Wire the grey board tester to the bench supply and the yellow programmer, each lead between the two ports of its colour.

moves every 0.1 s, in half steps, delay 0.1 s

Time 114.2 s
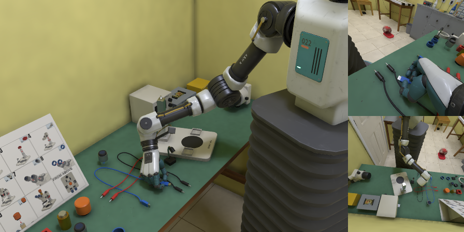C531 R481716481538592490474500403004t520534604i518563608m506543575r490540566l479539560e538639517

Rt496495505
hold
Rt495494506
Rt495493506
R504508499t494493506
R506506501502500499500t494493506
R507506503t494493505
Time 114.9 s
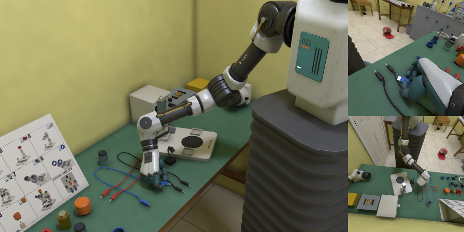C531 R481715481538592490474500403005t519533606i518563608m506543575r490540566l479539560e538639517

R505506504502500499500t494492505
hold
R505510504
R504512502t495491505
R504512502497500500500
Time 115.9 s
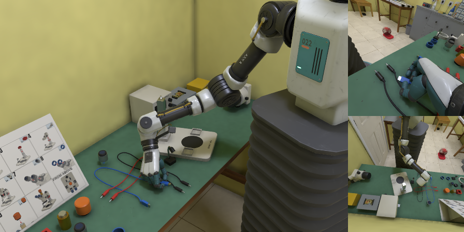C531 R481716481538592489474500403007t518531605i518563608m506543575r490540566l479539560e538639517

Rt494492503
Rt494493503
Rt495494502
Rt495496501
hold
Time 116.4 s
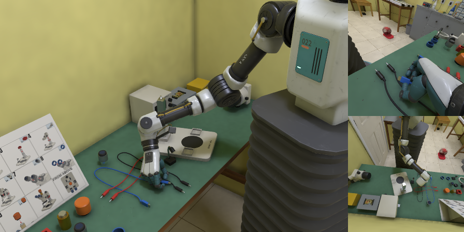C531 R481717482538592490474500403012t515526605i518563608m506543575r490540566l479539560e538639517

Rt499502500
Rt499503500
Rt500502500
hold
R502500496t501501500
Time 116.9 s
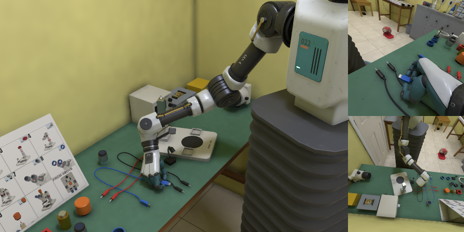C531 R481717482538592490474500403011t515527604i518563608m506543575r490540566l479539560e538639517

Rt501497502i501494499
hold
Rt501498502i500495500
Ri500495500
Rt501499501i500495500
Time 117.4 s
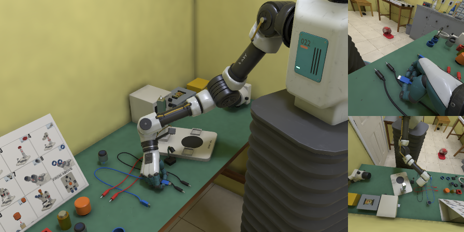C531 R481717481538592490474500403009t516526605i518557608m506543574r490540566l479539560e538639517

Ri500499500
Rt502504500i501497498m500500499r500500499l500500499
Rt502508499i502493496m500500497r500500497l500500497
Rt502511497i502490494l501500497
Rt502510496i502488493m500500497r500500497
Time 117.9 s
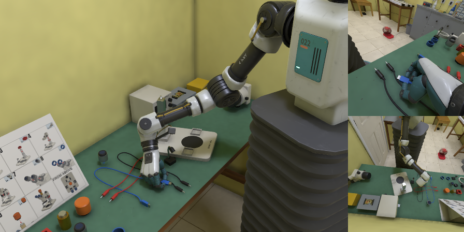C531 R481717482538592490474500403006t517529607i519556609m506543572r490540564l479539558e538639517

Rt501510495m500500497r500500497l501501497
Ri503486493m500500497r500500497
Rt501510494m500500497r500500497l500500498
Ri503485492m500500497r500500497l500500498
hold
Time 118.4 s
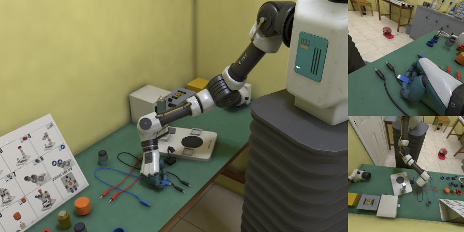C531 R481717482538592490474500403005t518531608i518557610m506543567r491540559l479540554e538639517

Rt501510494m500500497r500501498l500501498
hold
hold
Rm500501498r499501499l500501499
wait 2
R505494497m500501500r500501499
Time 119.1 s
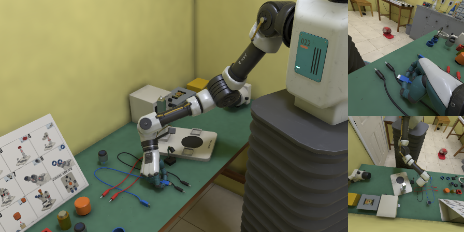C531 R481717482538592490474500403005t518531608i519557610m506544563r490542557l478542551e538639517

R505484497
R503466498
R500450497
R502452499
R502464499
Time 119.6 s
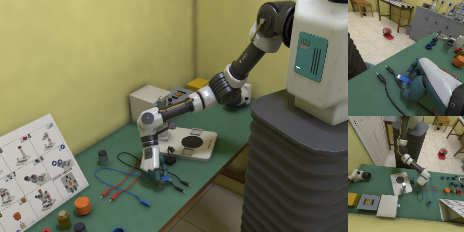C531 R481709481538592490474500403005t518531608i519557610m506545563r490542556l478542551e540637523

R502480499
hold
hold
hold
hold
R500490503498504501500t501512492i503482489r500501500
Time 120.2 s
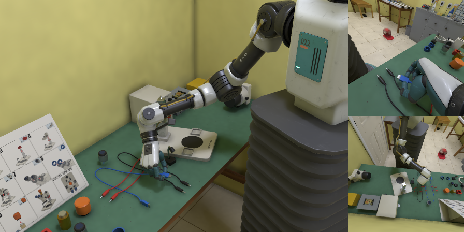C531 R481707481538592490474500403005t518531608i519557610m506545563r490542556l478542551e540637524

R496480505498510501500t502519488i505477484
R490466514500520503500t502520487i505476483
R485452518500530503500
R482440523497536502500
R480434524495540503500
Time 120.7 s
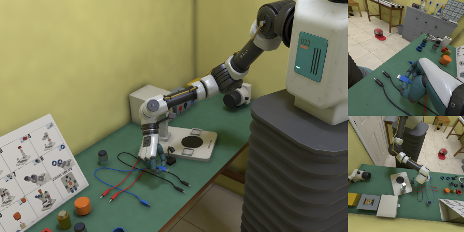C531 R479700484534592483459498409005t518531608i518557610m506545563r490543556l478542551e543633532

R477434523497540502500
R476436522497542502500
R473440521496542501500
R471442521496540501500
R467450519497540500500
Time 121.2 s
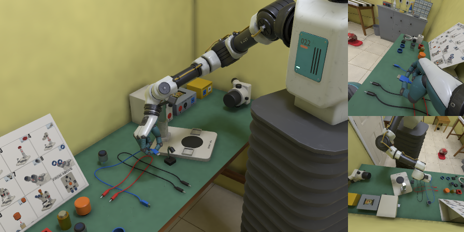C531 R472684490524592469430495429005t518531608i518557610m506545563r490543556l478542551e545615552

R464458515498540497500
R465468513498542497500
R465476510499542496500
R469482507501540494500
R472486505501540494500
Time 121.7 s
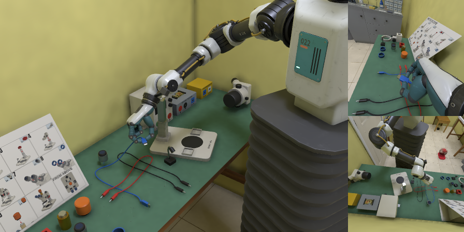C531 R462676494514591461408497461005t518531608i518557610m506545563r490543556l478542551e544603558

R476488504501542494500
R482490503502542496500
R487490502503542498500
R492488503502542499500
R498486504503542500500
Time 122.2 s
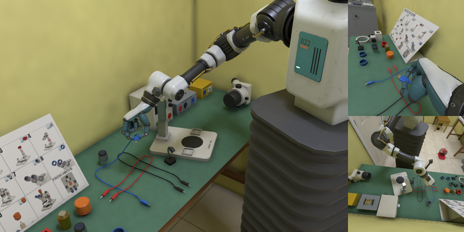C531 R457673495502591459400500495005t518531608i518557610m506545563r490543556l478542551e549611556

R502484506503542500500
R503480508502540503500
R504476512501540504500
R506472515502542506500
R505468518503542505500
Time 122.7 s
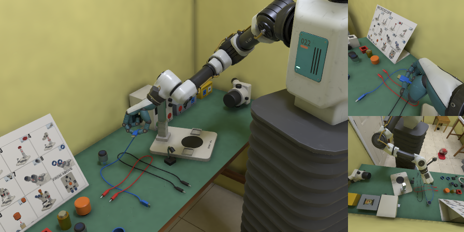C531 R457669498486592463405498531005t518531608i518557610m506545563r490543556l478542551e553614555

R500466524503540505500
R491464536502540506500
R474464550502540503500
R456464563502540503500
R441466573501538502500
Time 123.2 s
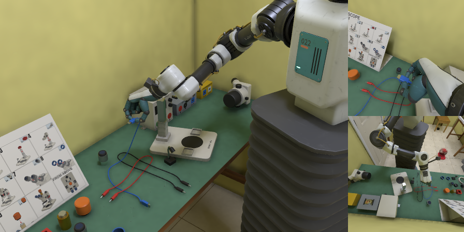C531 R452660510471592473422493562005t518531608i518557610m506545563r490543556l478542551e548607558

R433468579501536502500
R433468579500532500500
R440470571500528500500
R456476553500520500500
R474484533500512500500
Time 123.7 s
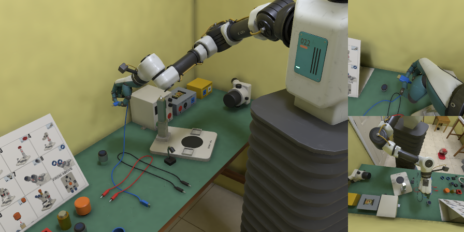C531 R436654528464591481440494580005t518531608i518557610m506545563r490543556l478542551e539602557

R490490514
R498494504
hold
hold
hold
hold
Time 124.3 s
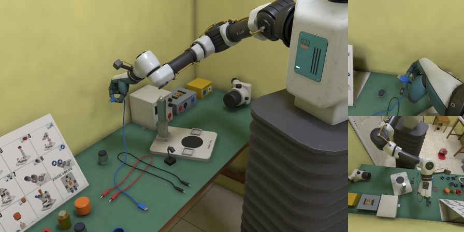C531 R435653530464591481442493581005t518531608i518557610m506545563r490543556l478542551e539602557

hold
R500496497
hold
hold
R500498497
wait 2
B498499496
B491495485
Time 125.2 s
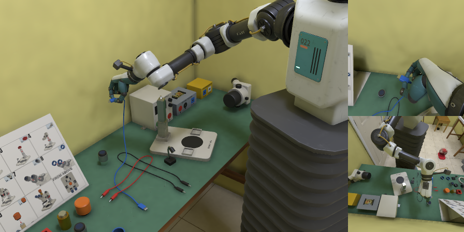C531 R435653531464591481442493581005t518531608i518557610m506545563r490543556l478542551e539603557

B481491469
B473487455
B467484446
B465483443
B468485447
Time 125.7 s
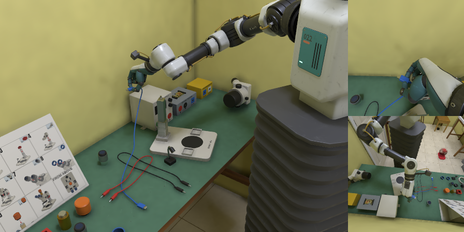C531 R457653565462591487454494589005t518531608i518557610m506545563r490543556l478542551e568602578

B474488456
B481491469
B491496485
hold
R492500496502502499500
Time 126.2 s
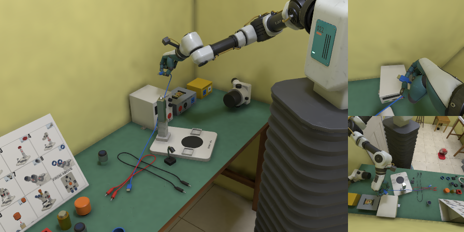C531 R480652589460591491465493594005t518531608i518557610m506545563r490543556l478542551e587604586

hold
hold
hold
hold
hold
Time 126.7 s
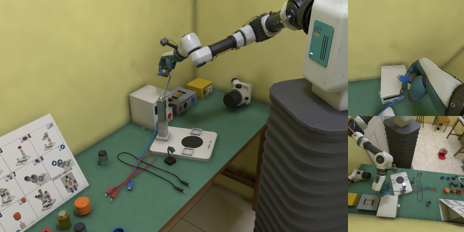C531 R479653589460591492466493594005t518531608i518557610m506545563r490543556l478542551e586603586

hold
hold
R507506503500504500500
R518518512499510498500
R536540524499522498500t501520487i506476482
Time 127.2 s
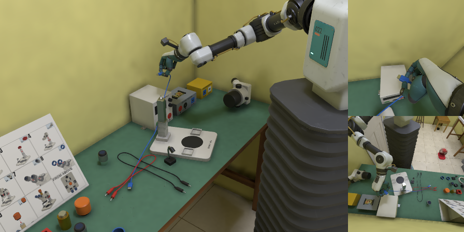C531 R480654589460591493468493594005t518531608i518557610m506545563r490543556l478542551e587604586

R550556533500530497500
R563570541499536496500
R567572543499540496500
R568572545499542496500
R570572544498542497500
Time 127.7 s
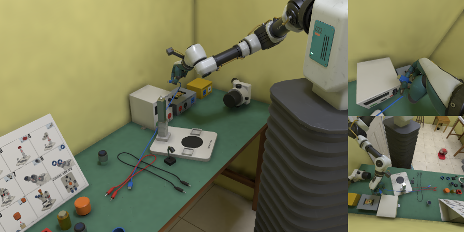C531 R492668599462592502492495600005t518531608i518557610m506545563r490543556l478542551e592612582

R573570544499542498500
R577570544499542498500
R576570542500542500500
R573572541500542500500
R566576542502542499500
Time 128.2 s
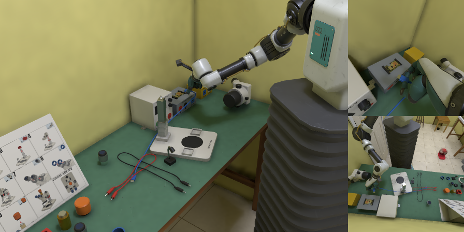C531 R510687611466593514528496596005t518531608i518557610m506545563r490543556l478542551e598621576

R557578543503540500500
R543572541504536499500
R531562534504530499500
R519544523503522498500
R509528513503514498500
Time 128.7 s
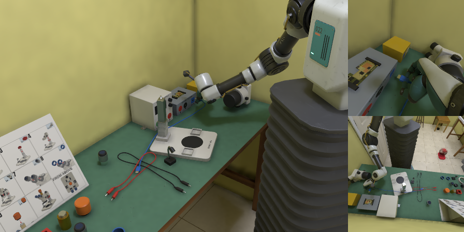C531 R524706622472593526558495582005t518531608i518557610m506545563r490543556l478542551e593632565

R503512505
hold
hold
hold
hold
R496496501501498502500
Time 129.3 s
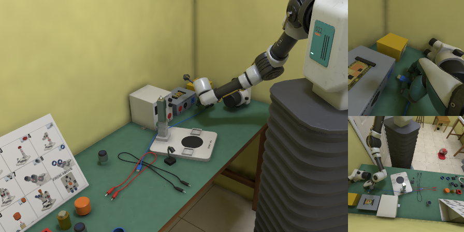C531 R525710624475592529562493578005t518531608i518557610m506545563r490543556l478542551e589634561

R491496504
R485496506504498502500
R483496507504498502500
R483496507504498502500
R487496506
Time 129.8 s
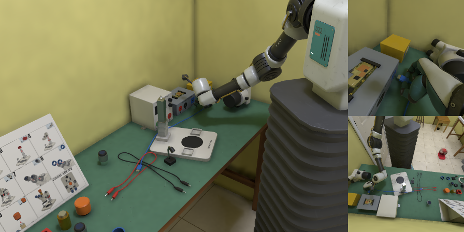C531 R522710626473591530561492579005t518531608i518557610m506545563r490543556l478542551e586635560

R492496503501498502500
hold
hold
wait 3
R502494499
hold
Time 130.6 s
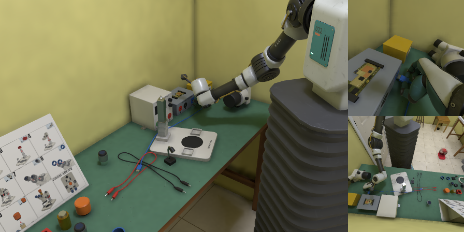C531 R520710627472591530560492579005t518531608i518557610m506545563r490543556l478542551e585635560

hold
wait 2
R500496500
R498496501502500499500
R494496502
R494496502
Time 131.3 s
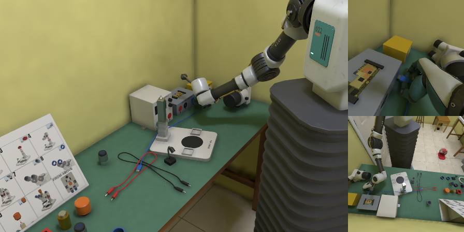C531 R520710627472591530560492579005t518531608i518557610m506545563r490543556l478542551e584635560

R492496503
R495496503
R494494502
R496494501500500500500
hold
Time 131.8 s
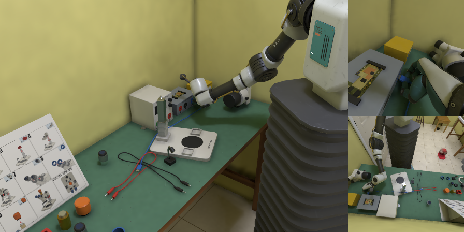C531 R519710628472591531561492579005t517531608i518557610m506545563r490543556l478542551e582635559

hold
hold
hold
Rt502523484i507473478
R494494502502500499500t503527480i508470473
R492494503503500498500t503528479i508469472
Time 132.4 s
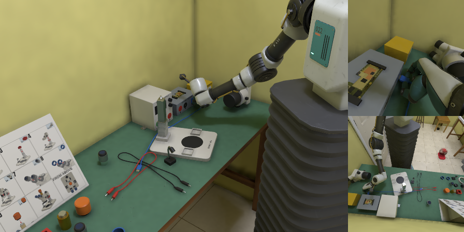C531 R519710628473591531561491579005t516532608i518558610m506545563r490543556l478542551e581635558

R491494504502500499500i508469471
R491494504498500501500i508468471
R492492503495500506500
R491492501490500510500
R491492501488500511500t506525482
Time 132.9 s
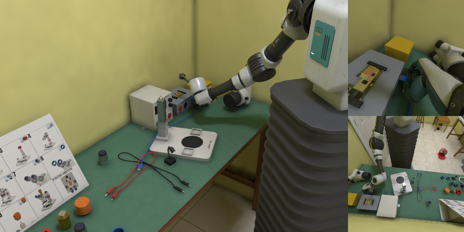C531 R519710629472591529561494579003t514534607i518560610m506545563r490543556l478542551e581635559

R491492501488500511500
R490492500495500503500
R488492501505498497500
R487492499511498492500
R487492499513498491500
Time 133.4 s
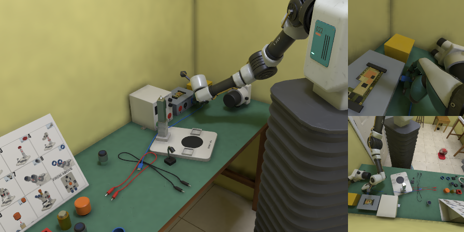C531 R519710629471592527562496579003t512534606i518560610m506545563r490543556l478542551e581634560

R489492498505498497500
R488492501496500505500
hold
Rt509524483
hold
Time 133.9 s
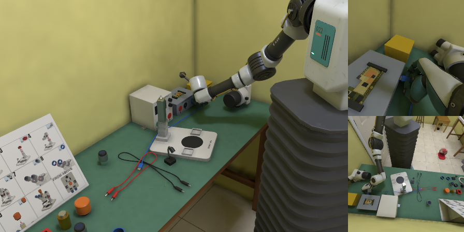C531 R519710629471592527562496578003t512535606i518560610m506545563r490543556l478542551e581634560

hold
R486492500500502503500
R482490503498508504500
R479490505498514504500
R481490504498518504500
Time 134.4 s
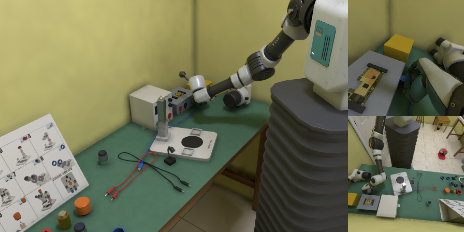C531 R518710629471592527565498576003t513534606i518560610m506545563r490543556l478542551e579634559

R481488504499518506500
R482488505501516504500t508525481i508467472
R482488505501512502500
R483488507
R483488507503500500500
